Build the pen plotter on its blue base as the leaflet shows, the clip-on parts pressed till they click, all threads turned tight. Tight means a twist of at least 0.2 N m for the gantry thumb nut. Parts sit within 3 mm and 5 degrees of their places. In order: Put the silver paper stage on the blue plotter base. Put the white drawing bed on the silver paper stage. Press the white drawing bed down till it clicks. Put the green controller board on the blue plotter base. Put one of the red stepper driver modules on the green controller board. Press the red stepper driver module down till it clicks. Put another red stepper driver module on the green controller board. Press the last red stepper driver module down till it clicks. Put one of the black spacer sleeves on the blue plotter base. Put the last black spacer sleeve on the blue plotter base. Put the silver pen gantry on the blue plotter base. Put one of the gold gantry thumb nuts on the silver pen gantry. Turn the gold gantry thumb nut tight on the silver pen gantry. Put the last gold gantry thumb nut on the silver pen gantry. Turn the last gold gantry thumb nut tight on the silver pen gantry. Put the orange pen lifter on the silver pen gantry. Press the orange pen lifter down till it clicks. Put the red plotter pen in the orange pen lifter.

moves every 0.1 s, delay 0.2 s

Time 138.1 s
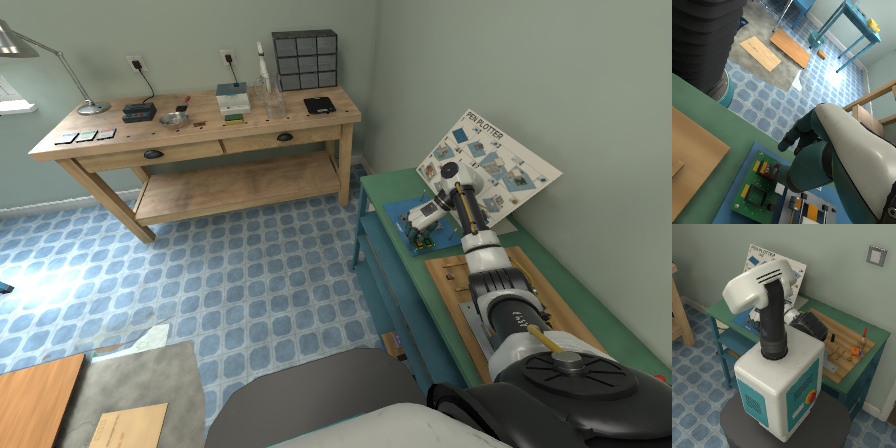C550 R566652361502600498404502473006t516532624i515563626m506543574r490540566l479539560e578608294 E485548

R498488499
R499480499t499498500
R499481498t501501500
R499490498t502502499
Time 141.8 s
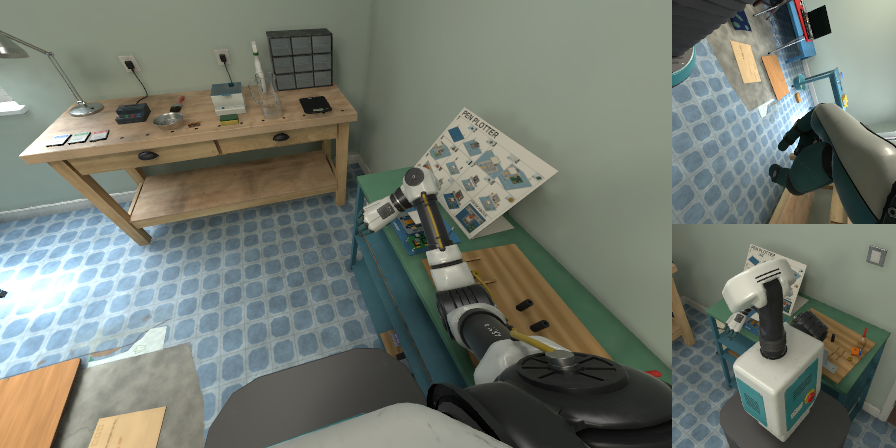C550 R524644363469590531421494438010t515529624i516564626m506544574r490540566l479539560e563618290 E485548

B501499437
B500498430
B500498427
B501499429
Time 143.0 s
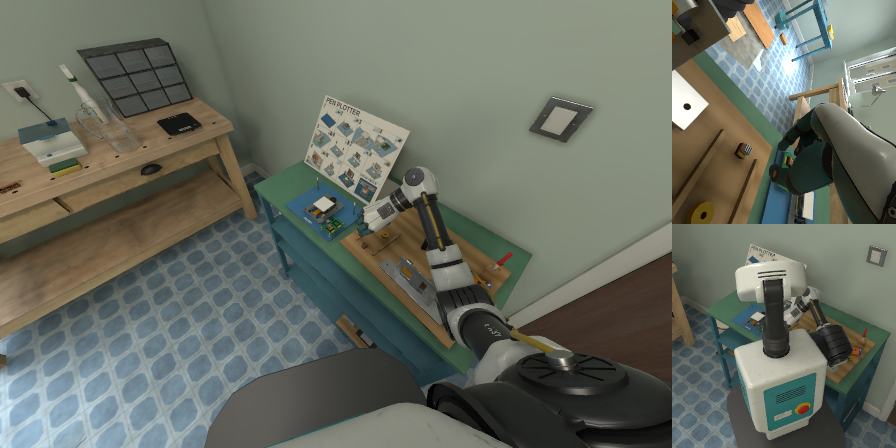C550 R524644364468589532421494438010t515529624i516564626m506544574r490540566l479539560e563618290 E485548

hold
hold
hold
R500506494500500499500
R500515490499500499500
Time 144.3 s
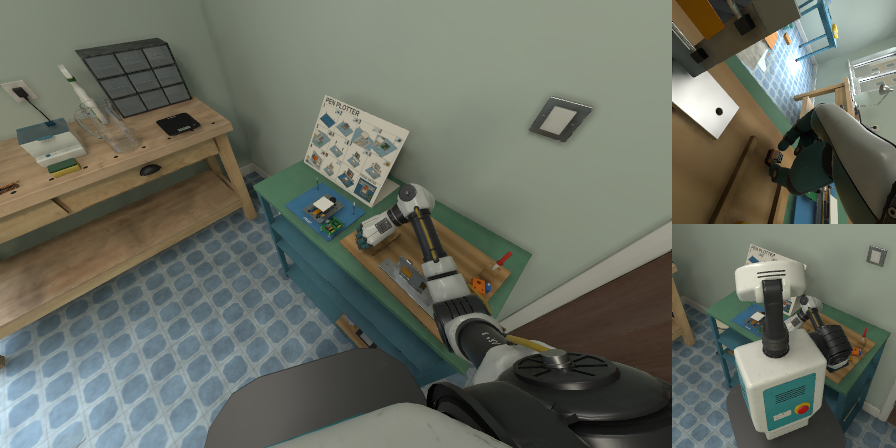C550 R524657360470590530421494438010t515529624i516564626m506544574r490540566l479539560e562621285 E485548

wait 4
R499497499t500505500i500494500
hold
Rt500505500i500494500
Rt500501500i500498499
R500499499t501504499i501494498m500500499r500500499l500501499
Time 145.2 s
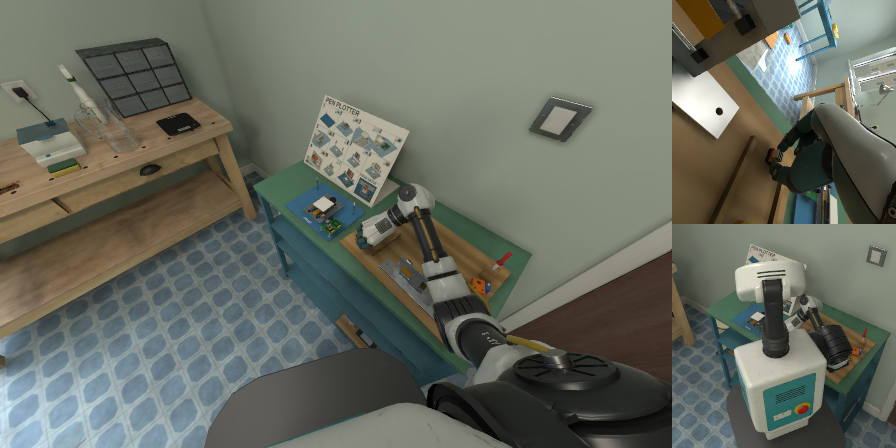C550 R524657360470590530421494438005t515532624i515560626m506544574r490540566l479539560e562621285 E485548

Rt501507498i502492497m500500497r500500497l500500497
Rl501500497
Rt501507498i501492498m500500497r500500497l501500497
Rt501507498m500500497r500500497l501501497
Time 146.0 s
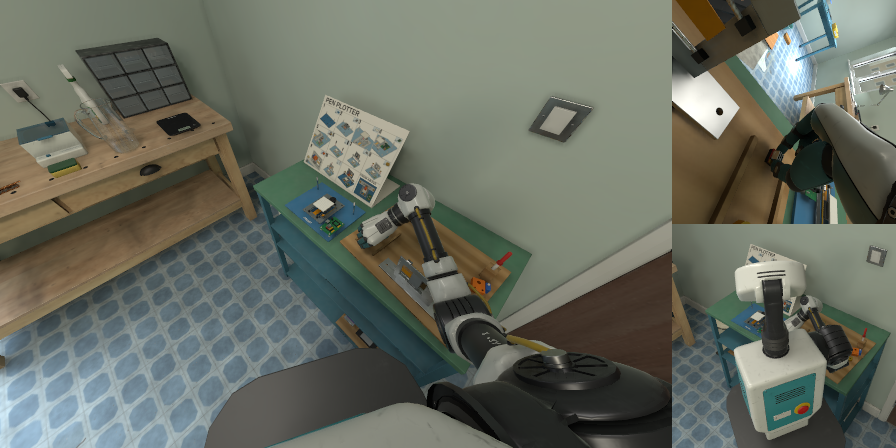C550 R524657360470590531421494438001t515534624i516557626m506544569r490540561l479540555e562621285 E485548

R500487499499507499500t501506498i501494498m500500497r500501498l500501498
R500488498499511500500t501503499i501497499l500501499
R501491497499514500500m500500499r499502500l500501500
R502493497499516499500i500498499m500500501r499501501l500500502
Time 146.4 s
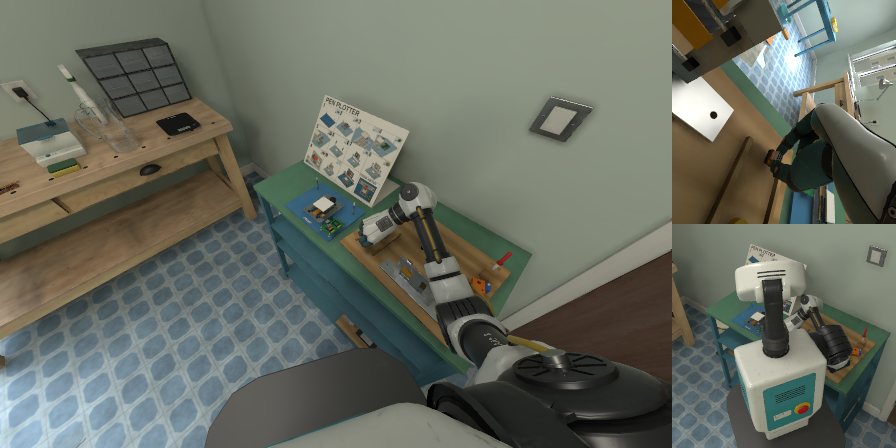C550 R525654360472591531418495443002t515534624i516556625m506544566r491540558l479540553e564621284 E485548

R502493498500516499500m500500502r500501502
R502493498500516500500
R502493498501517500500
R502493498501517500500
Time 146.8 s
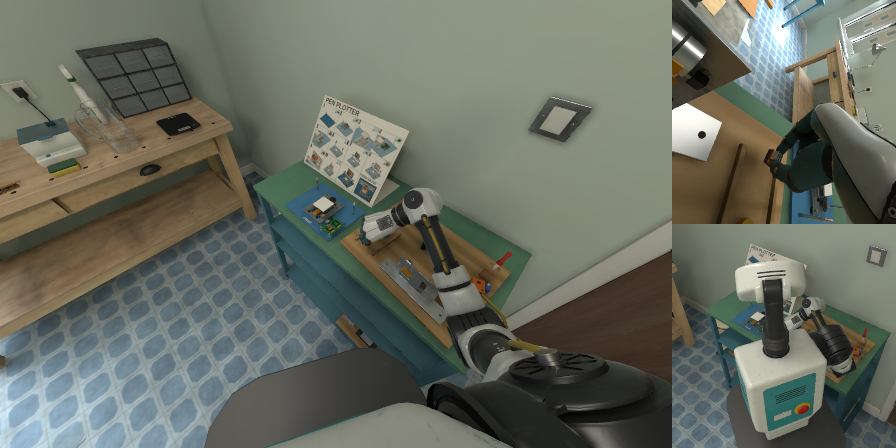C550 R526651360480591535408495462003t515533624i516557625m506544566r490541559l478540554e568623279 E485548

R502493497501517500500
R502493497502516500500
R502493498502516501500
R501494498502515501500
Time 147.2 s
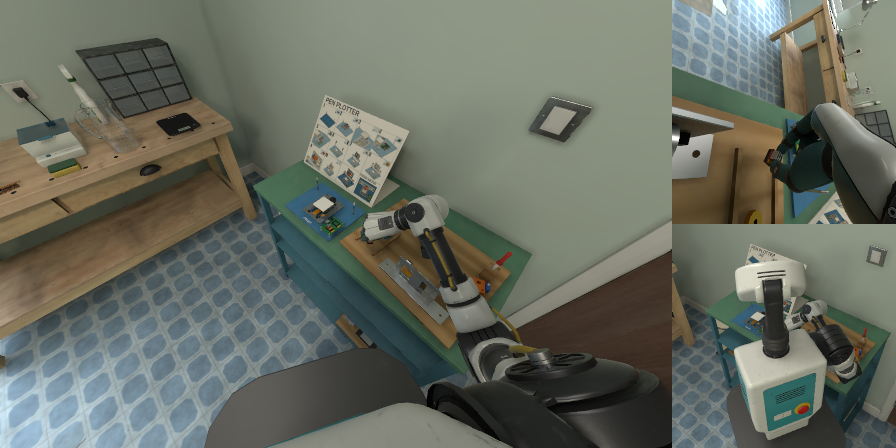C550 R527649359490591540401495486002t515533624i516557625m506544567r490542560l478540554e572624272 E485548

R501495498502513500500
R501496499502509500500
R500497499502505500500
hold
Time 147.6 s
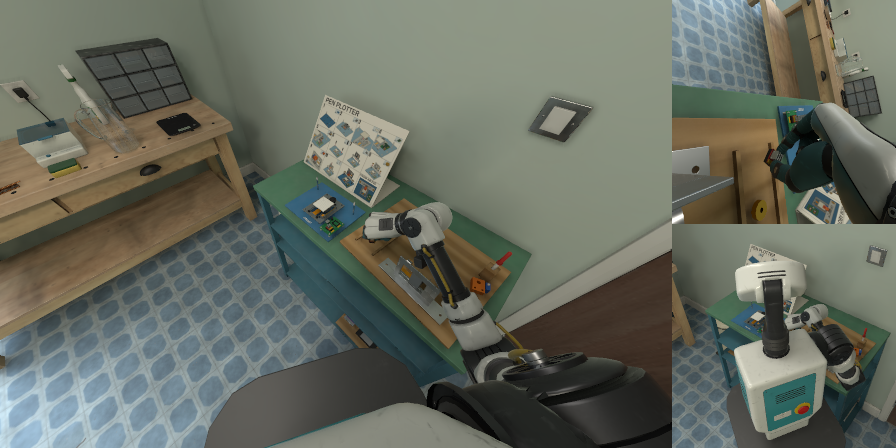C550 R529647359498590544401494508002t515533624i516557625m506544567r490542560l478540554e573626265 E485548

hold
hold
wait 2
R499499500
hold
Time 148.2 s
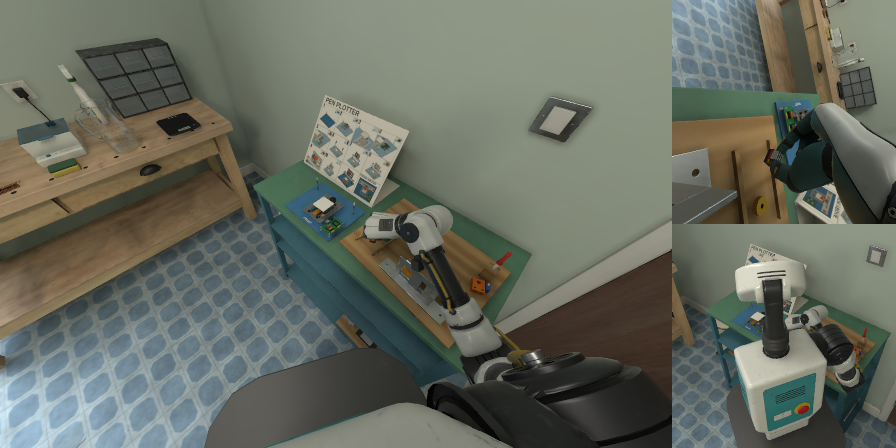C550 R529646359500589545401494512002t515533624i516557625m506544567r490542560l478540554e572627264 E485548

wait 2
B501502498
B504506494
B508513488
B512520482
B516527476
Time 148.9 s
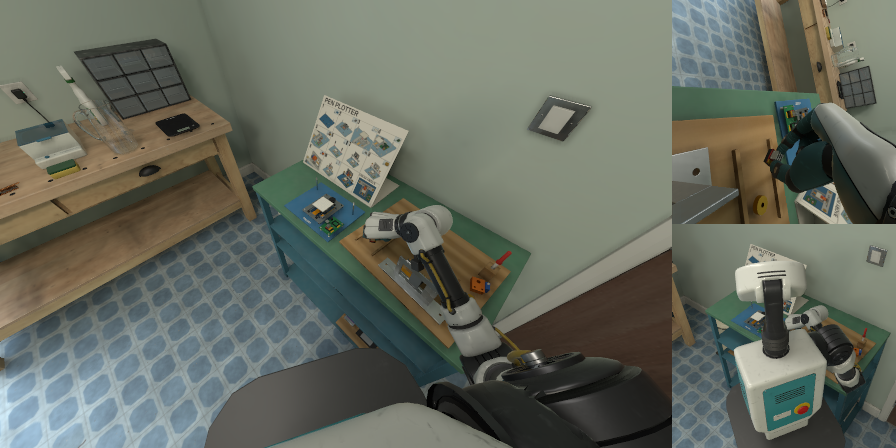C550 R529646359500589545401493512002t515533624i516557625m506544567r490542560l478540554e571627264 E485548

R496499501t499503499i500496499m500500501r500500501 B520533471
B524539465
B528544460
B531549456
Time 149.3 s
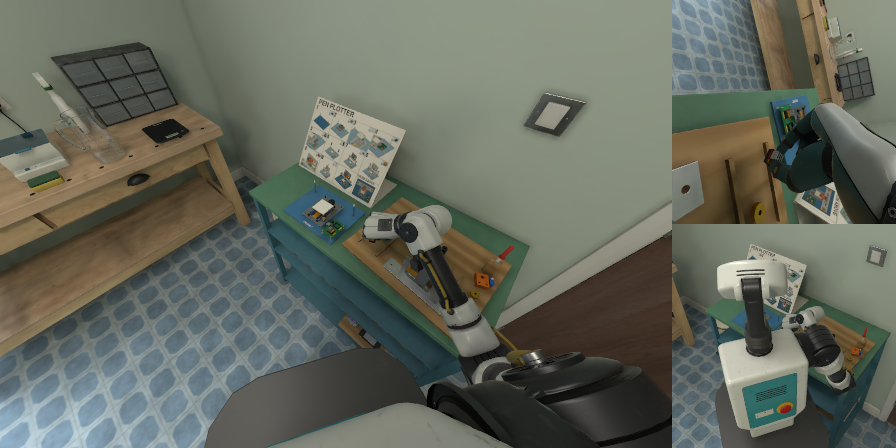C550 R528646359500589546401493512002t515533624i516557625m506544567r490542560l478540554e570627264 E485548

B533552453
B536555450
B537557448
B539560445
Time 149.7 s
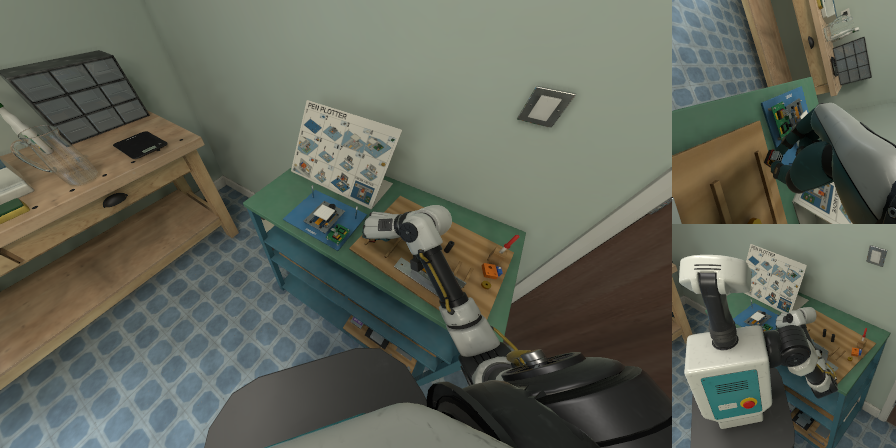C550 R529646359500589545401493512003t514533624i516557625m506544568r490542560l478540554e571627264 E485548

B539560445
B539559446
B539559445
Rt501503499 B537557448
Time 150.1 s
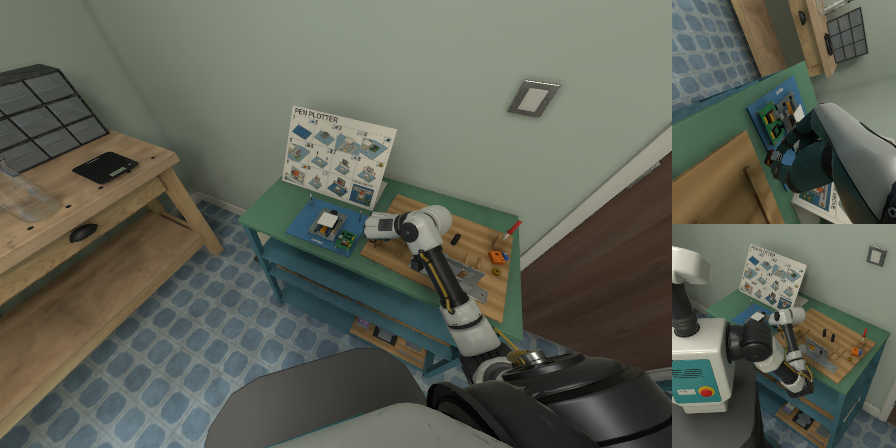C550 R529646359500589545401494512003t514533624i516557625m506544568r490542560l478540554e572627264 E485548

B535555450
B533552452
B531548456
B528544460
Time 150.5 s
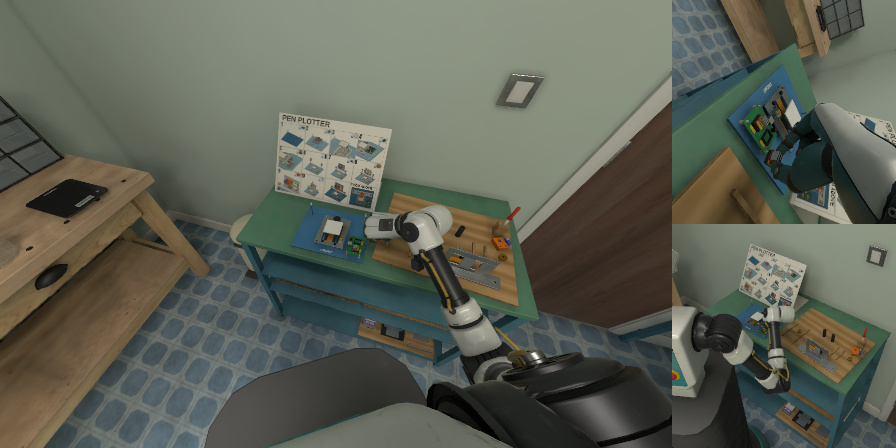C550 R529647359500589545401493512003t514533624i516557625m506544568r490542560l478540554e573627264 E485548

B524539464
B520533470
B517527476
B512520482
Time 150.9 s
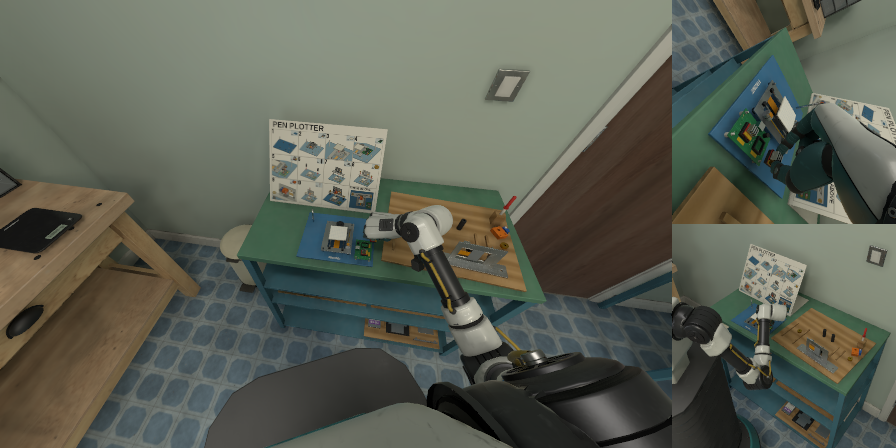C550 R530647359500589545401494512003t515533624i516557625m506544568r490542560l478540554e573627264 E485548

B508514488
B504507494
hold
hold
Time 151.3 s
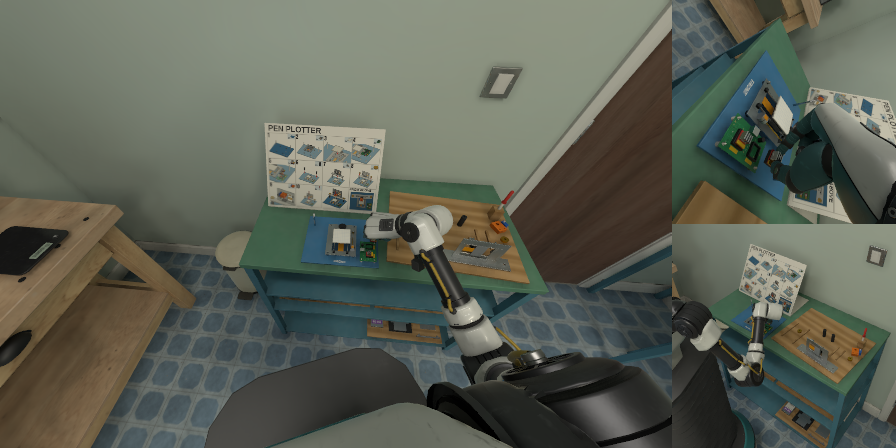C550 R530647359500589545401494512003t515533624i516557625m506544568r490542560l478540554e574627263 E485548

hold
hold
hold
R496502499499500498500
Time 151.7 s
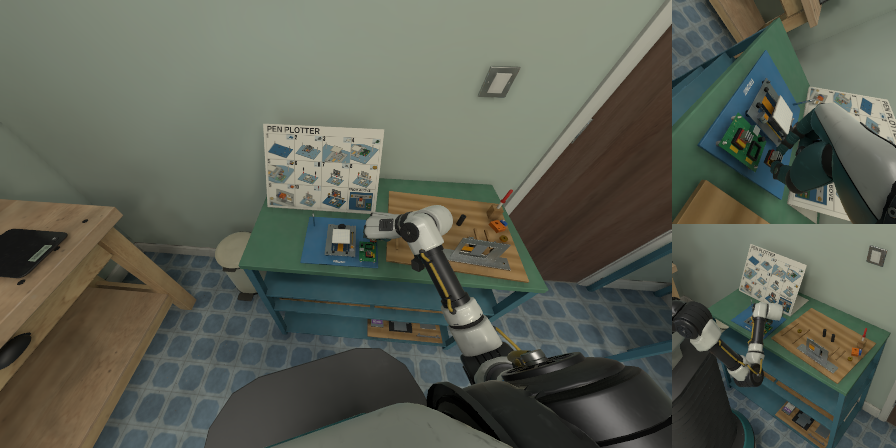C550 R529647359500589545401493512003t515533624i516557625m506544568r490542560l478540554e572627264 E485548

R495505499497500497500
R494505499496499496500
R494505499496499496500
R494504499497499496500
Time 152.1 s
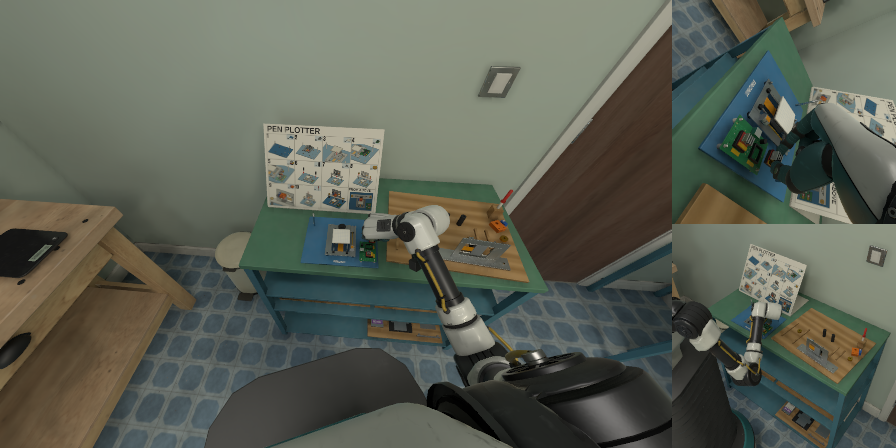C550 R528648359502590544401496513003t515533624i516557625m506544568r490542560l478540554e569628265 E485548

R494504499497500497500
R496502499498500498500
hold
Rt502503500
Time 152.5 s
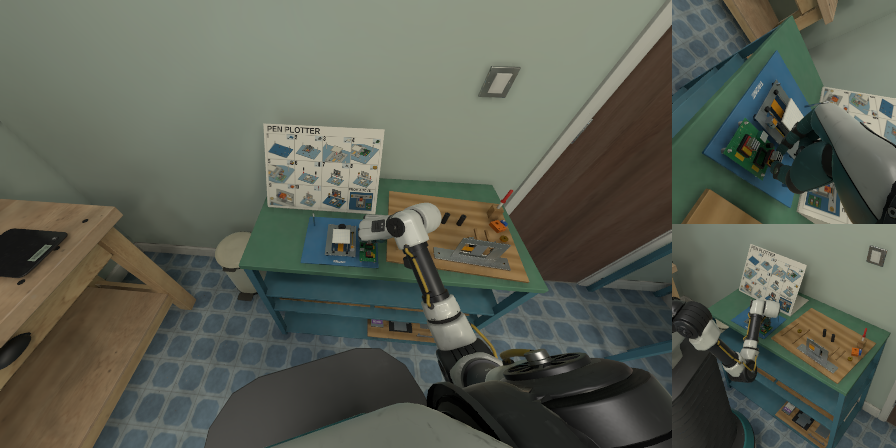C550 R526651359506592539401502512003t515533624i516557625m506544568r490542560l478540554e561630267 E485548

hold
hold
R500499499
R501501499
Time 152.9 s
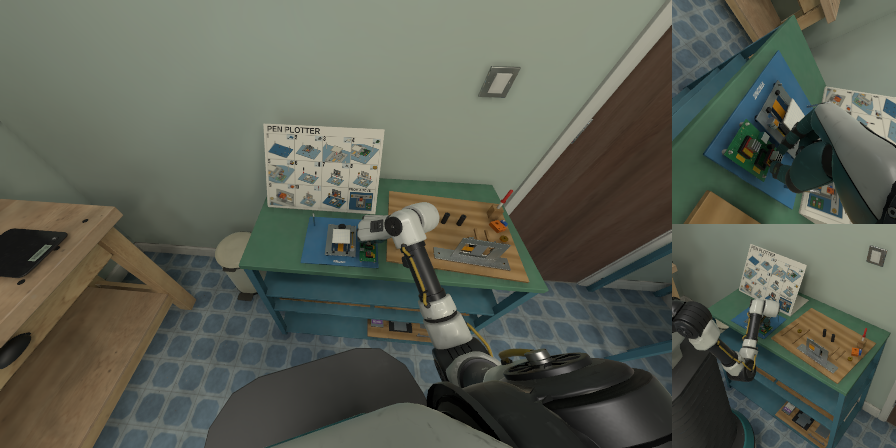C550 R526651359507592538401502511003t516533624i516557625m506544568r490542560l478540554e560630267 E485548

R501502499
R500503500t499504499
R499503500
R499502499
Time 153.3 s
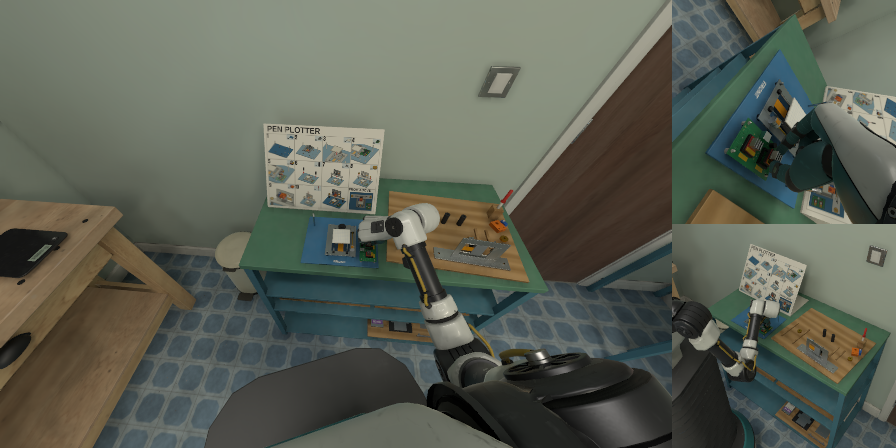C550 R527652358507592538401502511003t516533624i516557625m506544568r490542560l478540554e561630267 E485548

R499501499
hold
hold
hold
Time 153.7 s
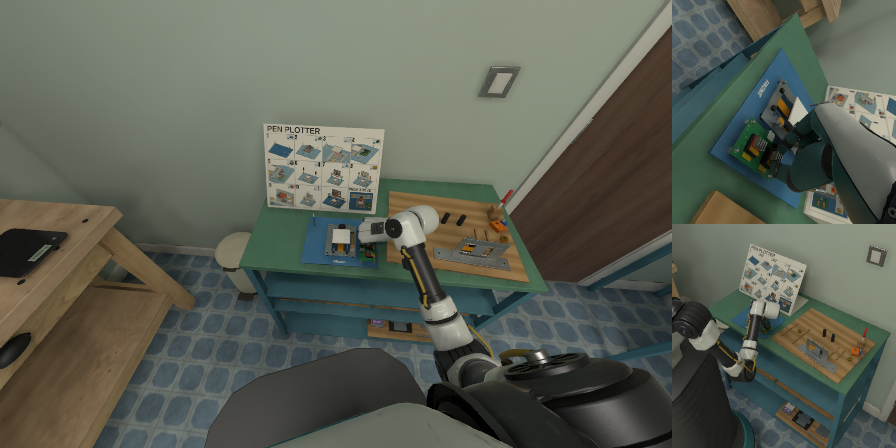C550 R527653359507592538401503511003t515533624i516557625m506544568r490542560l478540554e561630266 E485548

R499499499
R499500499
hold
hold
hold
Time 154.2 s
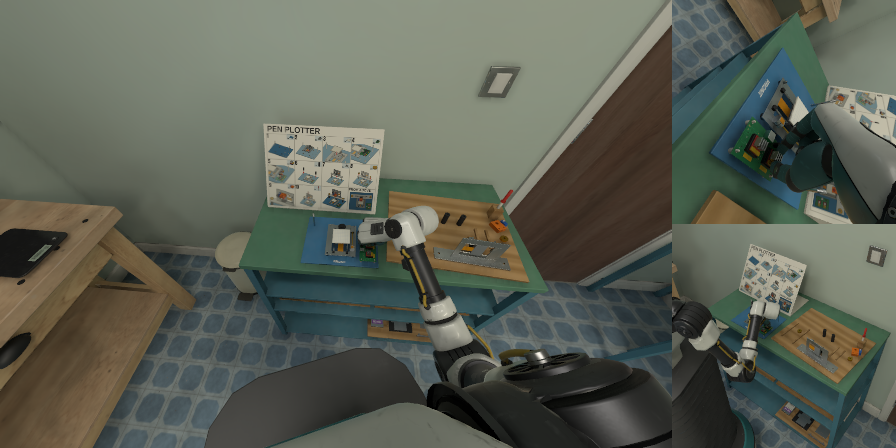C550 R527654359507592538401502511003t515533624i516557625m506544568r490542560l478540554e561630266 E485548

Rt500502500i500498500
Rt501500500i500499500
Rt500498500i500502500
Rt500497500i500503500
Rt500497500
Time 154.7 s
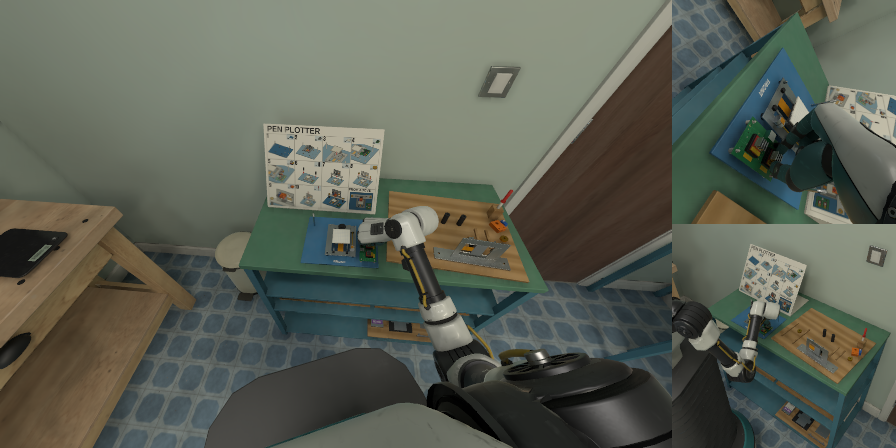C550 R527654359507592538401502511003t515533624i516557625m506544568r490542560l478540554e561630266 E485548

hold
Rt500500499i499503500m500500502r500499502l500500501
Rt500501500r500500502l500499503
Rm500500502l501498503
Ri500503500m500500502r500500502l501499502
Rm500500502l500500502
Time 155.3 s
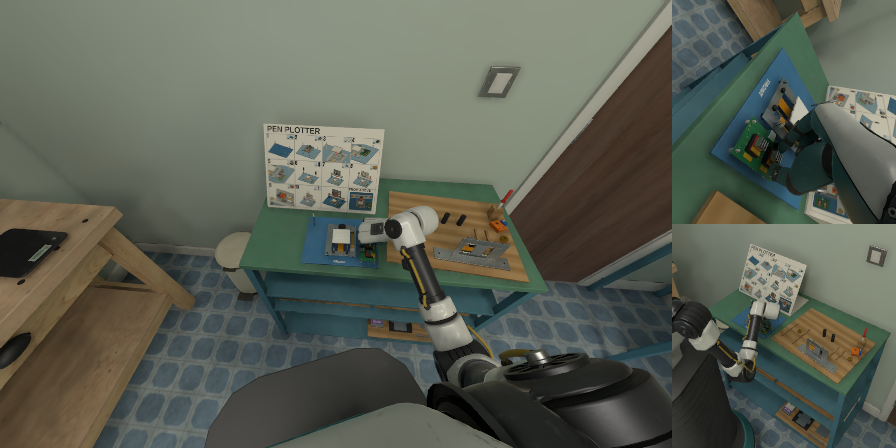C550 R527654359507592538401502511007t515530624i515561625m507544570r490541562l478540556e561630266 E485548

hold
R498495500i499503501m500499501r500499501
R496489500499500501500
R493487500496500501500
R490490501493499502500i500499500m500500501r500500501
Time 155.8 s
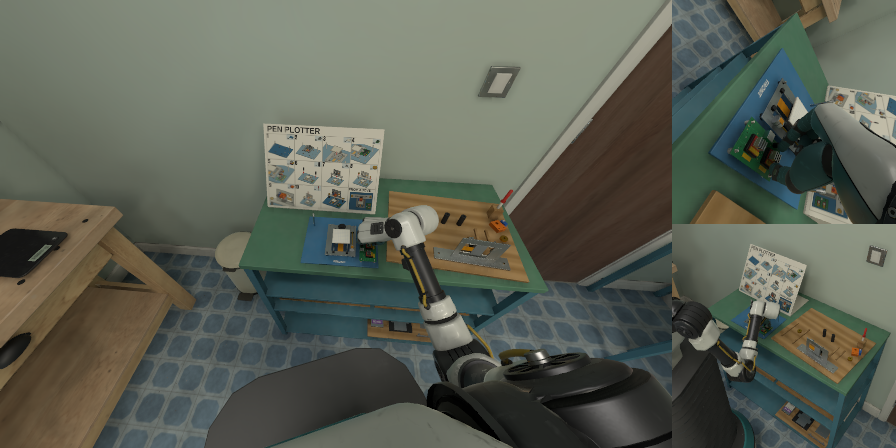C550 R526653359506592538401502511008t515531624i515563625m507544572r491541564l478539559e560630266 E485548

R490496501493499502500
R494501500m500500502l501500501
R497505499498500501500
R499506499r499500501
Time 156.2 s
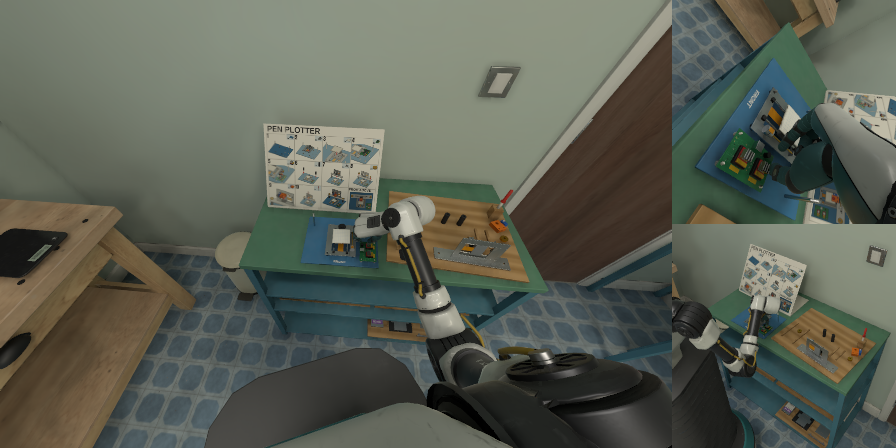C550 R523650359504595530401501510008t515531624i515563626m507543573r491540565l478539559e558629271 E485548

R500505499
R499508499
R499509500
Rt502499501
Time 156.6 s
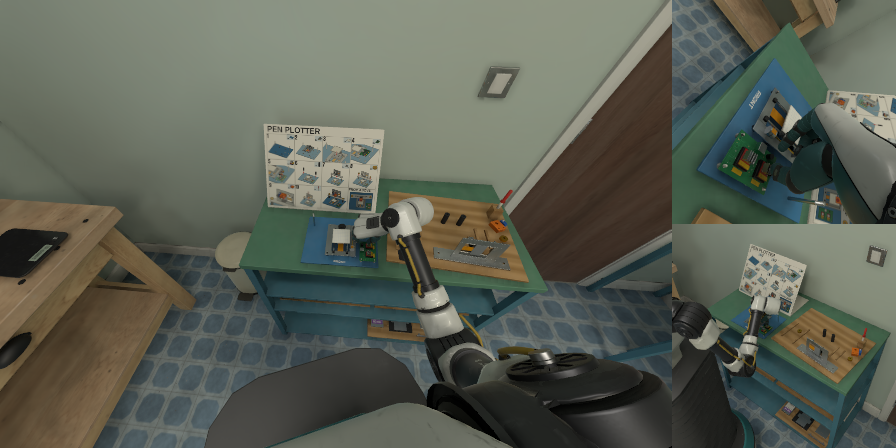C550 R523652359503595530401500510007t514531624i515563626m507543574r490540566l479539560e557629272 E485548

Rt503499501
hold
Rt504498501
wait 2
R499500500t504497501
R499492500
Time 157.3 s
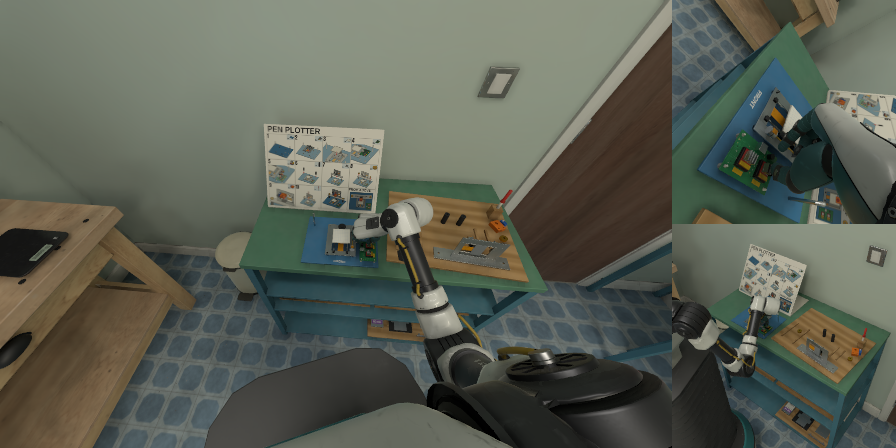C550 R523652360504595530401500511007t514531624i515563626m507543574r490540566l479539560e557630272 E485548

R499484501
R499479500
R499485498t498501500
hold
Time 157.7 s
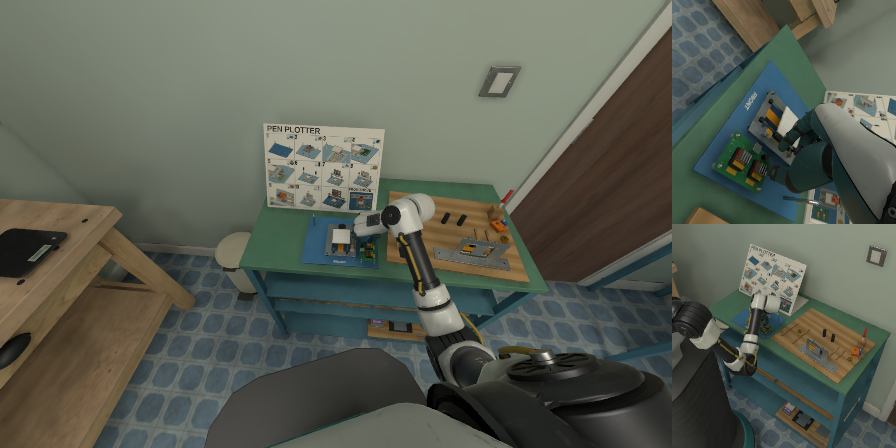C550 R523648359503596529401500510010t517529625i515563626m507543574r490540566l479539560e557629272 E485548

R500498499t498501499
Rt499501499
R501498500t500496500i500505500
R507497502501501500500t500493500i500507500
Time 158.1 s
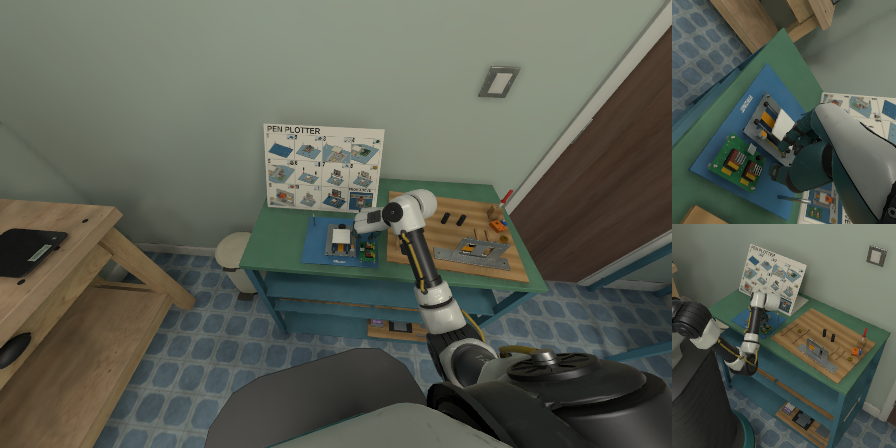C550 R523646359503596529401500510008t515530625i515563626m507543574r490540566l479539560e558628274 E485548

R517496506502502501500
R530495511502503502500
R540494515502504502500
R545494517503505502500
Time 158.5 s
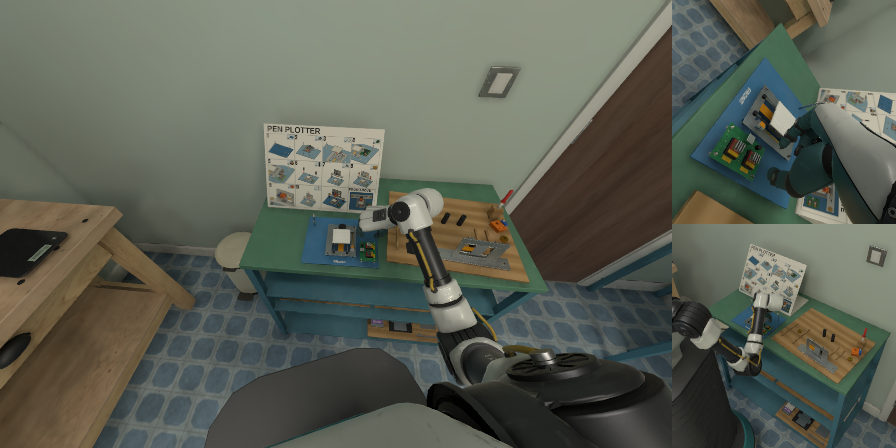C550 R528645361503595531401499512018t515524624i515569626m507543575r490540566l479539560e564627274 E485548

R547493518503505502500
R547493518502506501500
R547492518502506500500
R547492518502506499500
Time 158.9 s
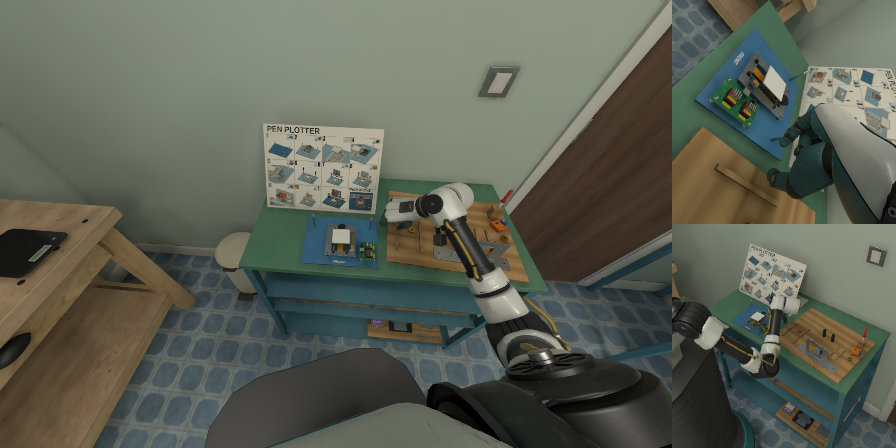C550 R547643369502594534402496519019t515523624i515570626m507543575r490540566l479539560e584616275 E485548

R548492519502506498500
R547493518501506498500
R547493518501506498500
R547492519500506499500
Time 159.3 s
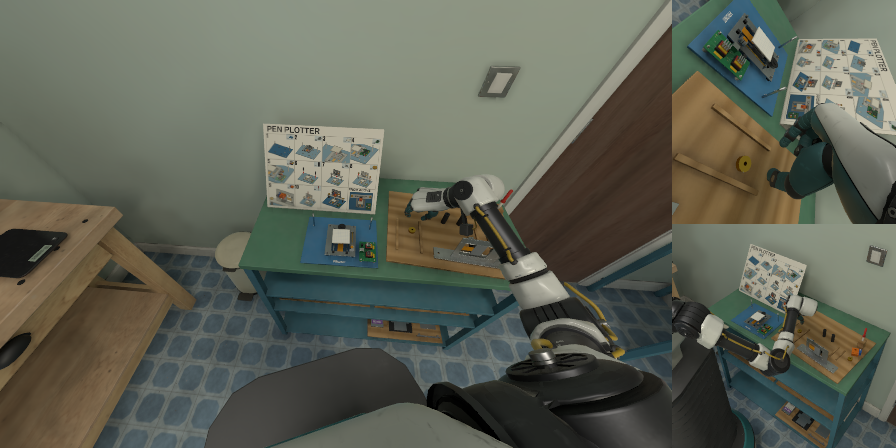C550 R568640377507593535404496528019t515523624i515570626m507543575r490540566l479539560e595605277 E485548

R546492519499506499500
R544493518499505499500
R539496515500505499500
R527501510500504499500
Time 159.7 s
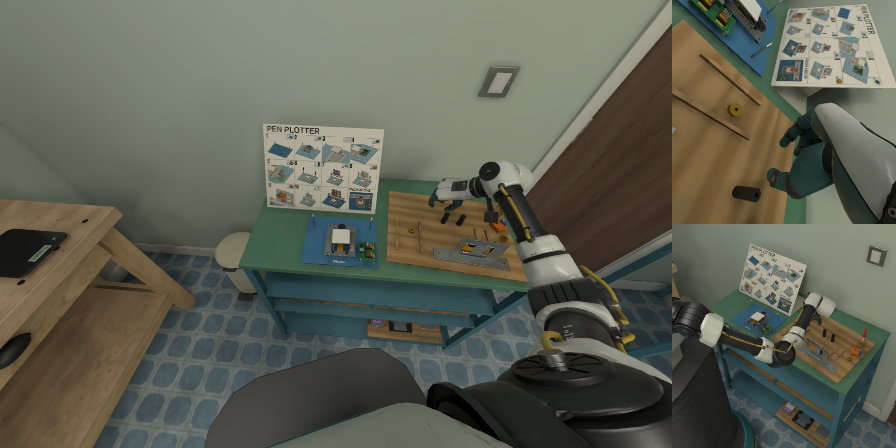C550 R589637385511594534407498536019t515523624i515570626m507543575r490540566l479539560e597598283 E485548

R515505505
R504504501
hold
R499498498
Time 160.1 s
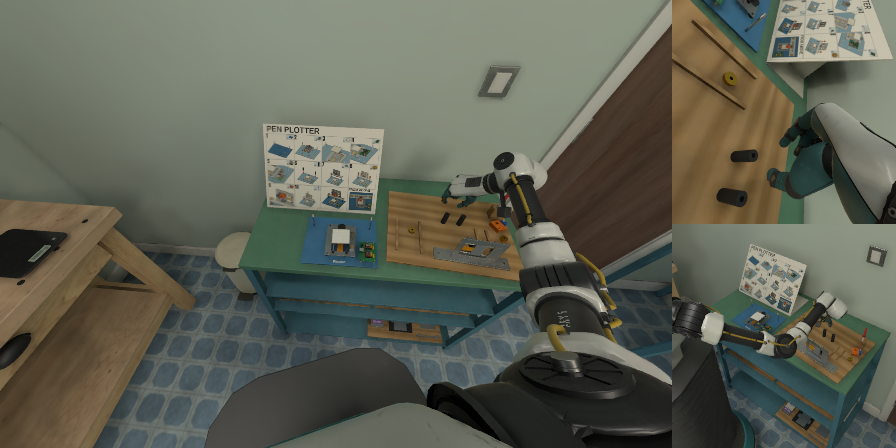C550 R599639389512594533408498540019t515523624i515570626m507543575r490540566l479539560e594595290 E485548

hold
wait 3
R499497498
hold
hold
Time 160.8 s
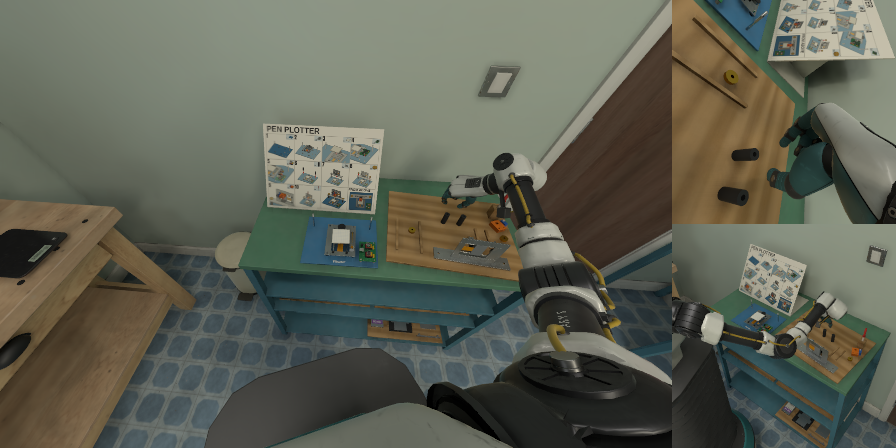C550 R599639389513594533408499540019t515523624i515570626m507543575r490540566l479539560e594596290 E485548

hold
R498506496499500499500
R497515494
R497522495499500499500
R498522496
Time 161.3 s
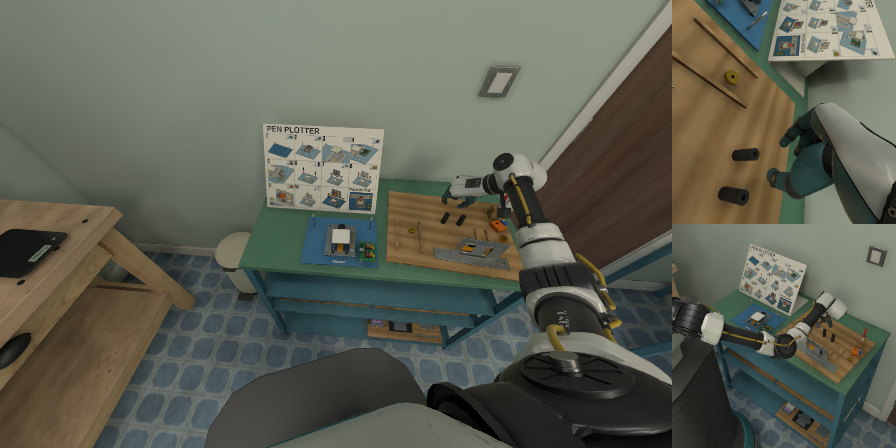C550 R599640388513594532408499540019t515523624i515570626m507543575r490540566l479539560e594596289 E485548

R498517498
R499512498
hold
R499500498
